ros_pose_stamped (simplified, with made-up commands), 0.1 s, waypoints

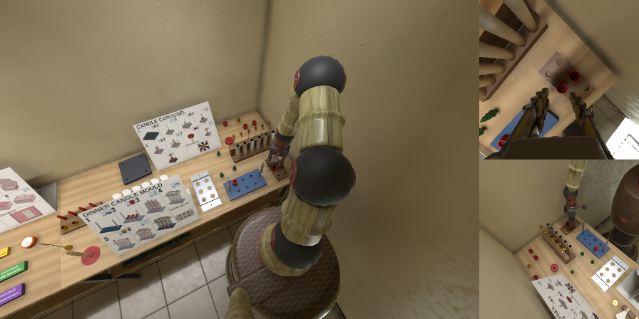R 432 -247 889, 1 1 -100, -70 -72 -2, 46. Base. Camera 36 158 1854, 45 -21 -87, -43 -90 0
pose: {position: {x: 0.4324, y: -0.2474, z: 0.8888}, orientation: {x: -0.926, y: 0.377, z: -0.003, w: 0.008}}
gripper: {position: 0.0463}
base: {forward: 0.0000, left: 0.0000, turn_left: 0.000}

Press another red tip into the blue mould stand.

pose: {position: {x: 0.4279, y: -0.2550, z: 0.8687}, orientation: {x: -0.925, y: 0.380, z: -0.003, w: 0.002}}
base: {forward: 0.0001, left: 0.0000, turn_left: 0.000}
